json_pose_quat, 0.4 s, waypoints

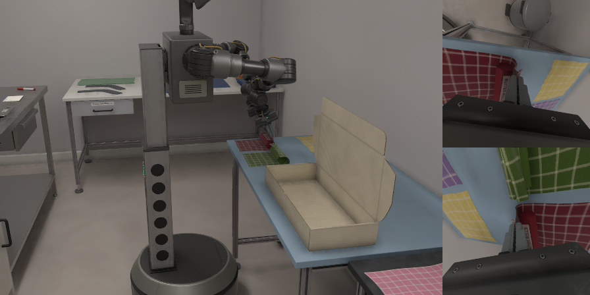R 470 39 84, 39 12 -91, -92 5 -39, 2. L 478 182 87, 38 -15 -91, 92 -5 39, 2. Base. Camera -221 -1989 776, 20 92 -34, 98 -21 -1
{"right": {"position": [0.470, 0.039, 0.084], "rotation": [0.185, -0.682, 0.701, -0.098], "gripper": 0.002}, "left": {"position": [0.478, 0.182, 0.087], "rotation": [0.186, 0.718, 0.665, 0.090], "gripper": 0.002}, "base": [0.000, 0.000, 0.000]}

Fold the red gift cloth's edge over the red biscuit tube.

{"right": {"position": [0.444, 0.040, 0.066], "rotation": [0.260, -0.673, 0.675, -0.155], "gripper": 0.003}, "left": {"position": [0.450, 0.184, 0.067], "rotation": [0.266, 0.706, 0.640, 0.144], "gripper": 0.003}}
